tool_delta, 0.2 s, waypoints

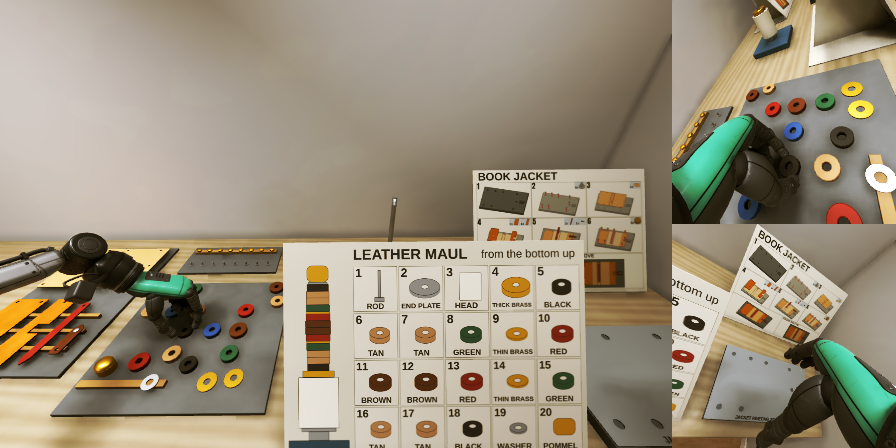R 446 214 191, 0 100 0, 33 0 95, 96, tips 15 -12 123, 21 106 124, 4 106 125, -13 107 122, -28 104 102. L -316 442 358, 8 98 -16, -87 -1 -48, 15, tips 15 -25 124, 15 -66 125, 7 -44 71, -10 -40 63, -21 -39 56. Base. Camera 465, 0 49 87, 100 1 0

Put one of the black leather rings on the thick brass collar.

R500500500 L503500482500500499485t500495499i500504499m500500497r500500498l500500498 B500500500
